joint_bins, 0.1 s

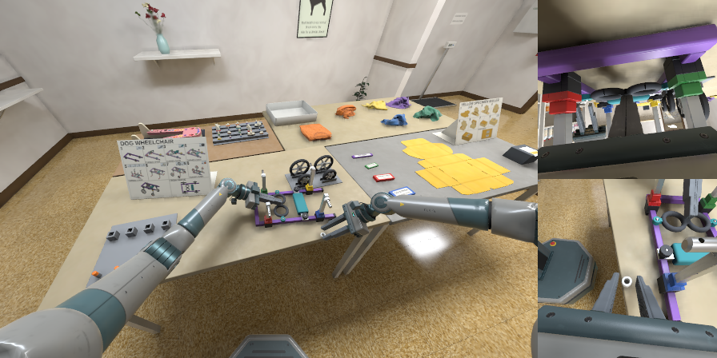R joints 73 58 -110 99 -63 35 -71, 539 -242 23, 3 62 -79, 100 -5 0, 35. L joints 39 14 -40 66 -91 61 -70, 692 -49 43, 10 -87 -48, 99 12 0, 0. Torso joints 805. Base. Head 0 43. Camera 137 -2 710, 73 0 -68, 0 -100 0

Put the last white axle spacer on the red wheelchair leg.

128 128 128 128 128 128 128 71 128 128 128 128 128 128 128 10 128 128 128 128 128 128
